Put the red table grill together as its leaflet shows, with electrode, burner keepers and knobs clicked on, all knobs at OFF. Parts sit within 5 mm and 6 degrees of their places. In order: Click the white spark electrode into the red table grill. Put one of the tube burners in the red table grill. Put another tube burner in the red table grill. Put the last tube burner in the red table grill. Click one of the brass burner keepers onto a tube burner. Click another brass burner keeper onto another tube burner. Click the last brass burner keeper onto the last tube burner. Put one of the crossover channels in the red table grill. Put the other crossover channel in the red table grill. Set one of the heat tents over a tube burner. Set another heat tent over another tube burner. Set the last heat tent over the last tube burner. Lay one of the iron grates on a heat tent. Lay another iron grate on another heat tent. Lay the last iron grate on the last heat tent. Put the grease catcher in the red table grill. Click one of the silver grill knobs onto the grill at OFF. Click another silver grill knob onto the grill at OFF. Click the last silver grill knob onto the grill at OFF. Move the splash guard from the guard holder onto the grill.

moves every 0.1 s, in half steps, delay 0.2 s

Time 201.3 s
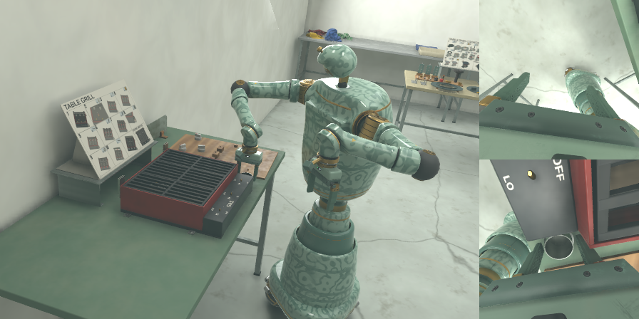C524 R529719684501600500405501530064e514638750 L582672565499600499461500592110e653629554

R481442506500502500500
R452442516502506500500
R426448526502510500470
R411460531500512498500
R406472538500512500500
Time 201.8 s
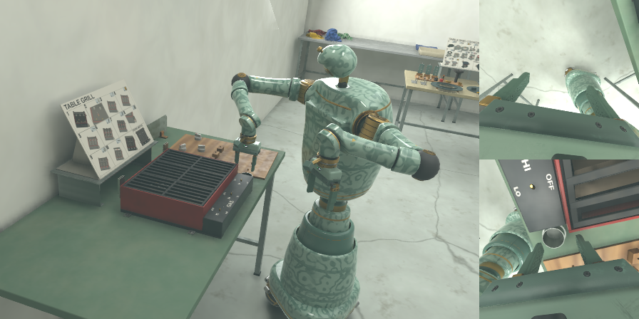C524 R521706686501600500405500532063e514629756 L582672565499600499461500592110e653629554

R403480545500512500500
R404484549500512502500
R407490552500512502500
R410494558500512502500
R413498563500512502500
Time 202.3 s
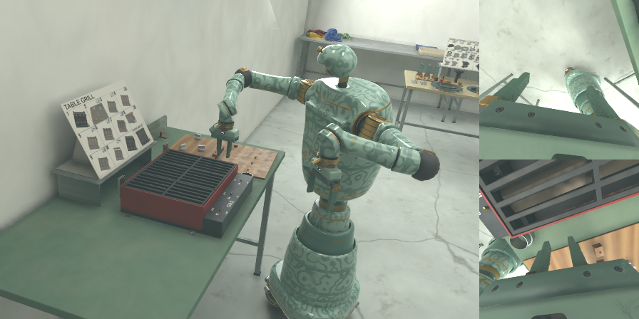C524 R494700699501600500410501543034e517628765 L582672565499600499461500592110e653629554

R418500568500512502500
R424502573500512502500
R426506577500512500500
R430508582500512500500
R434510585500512502500
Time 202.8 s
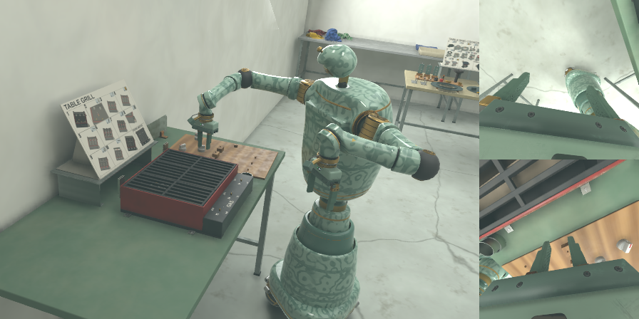C524 R475700715501600500415501552034e519631771 L581672565499600499461500592110e653629554

R441512588500512502500
R446514591500512502500
R450518592502512502500e503508503
R454522593502512502500
R462528590500510502500
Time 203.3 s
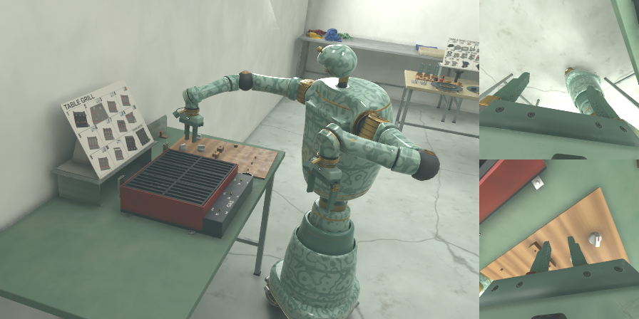C524 R458704741501600500421501562034e520634773 L581672565499600499461500592110e653628554

R468534580500510502500
R479534558
R490528531502504502500
R496516511
R498506502500500502500
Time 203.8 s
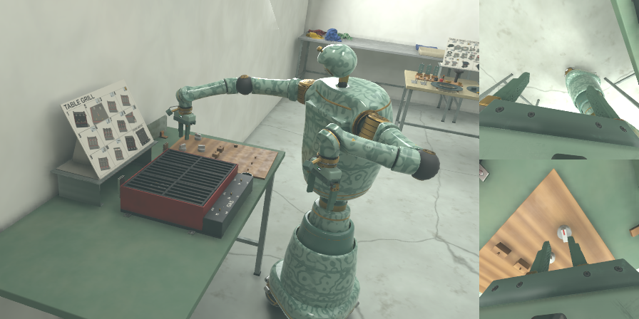C524 R451711758501600499426501567034e519640771 L581672565499600499461500592110e653628554

hold
hold
hold
hold
R500512502
R498528502500502500500
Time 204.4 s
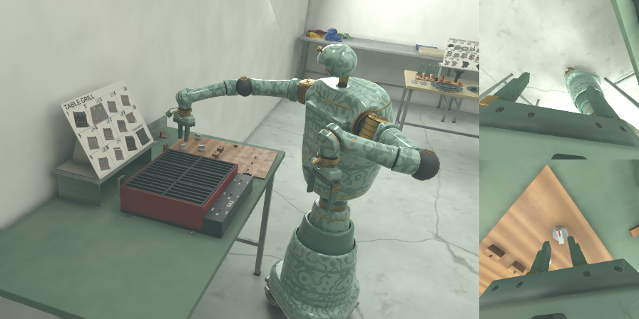C524 R450712759500600500426500567034e519640771 L581672565499600499461500592110e653628554

R498540502
R498542500
R500534502
R500524500
R500512500
